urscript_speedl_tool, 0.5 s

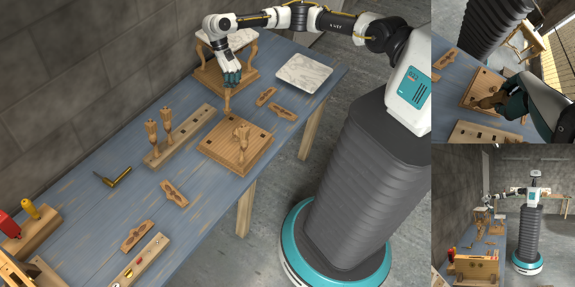R 50 1004 1093, -12 99 -2, 68 7 -73, 26, tips 16 25 124, 22 66 126, 5 67 126, -12 59 122, -27 61 109. Base. Camera 1268, 0 79 62, 100 0 0

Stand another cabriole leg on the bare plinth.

speedl(in_tool([0.018, 0.017, 0.004, -0.14, -0.11, -0.25]), a=5)
rq_move(226)
set_thumb([0.000, 0.000, 0.000])
set_index([0.000, 0.000, 0.000])
set_middle([0.000, 0.000, 0.000])
set_ring([0.000, 0.000, 0.000])
set_little([0.000, 0.000, 0.000])
set_base([0.000, 0.000, 0.000])
